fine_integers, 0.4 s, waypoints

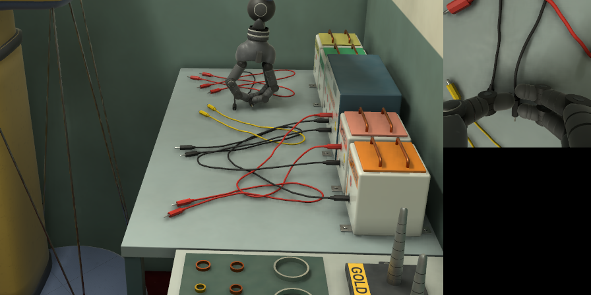R 608 17 17, -9 -9 -99, 98 18 -11, 2, tips 0 -15 159, 15 6 160, -15 12 161. Base. Camera 604 -1704 682, -4 90 -43, 100 5 0
60764,1730,1738,-19901,-24031,2047,164,0,-1507,15858,1517,634,16027,-1517,1180,16053,0,0,0

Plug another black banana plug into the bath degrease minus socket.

61779,4396,8882,-17234,-26360,1880,0,0,-590,15386,1517,-70,15626,-1517,375,15683,2,11,6
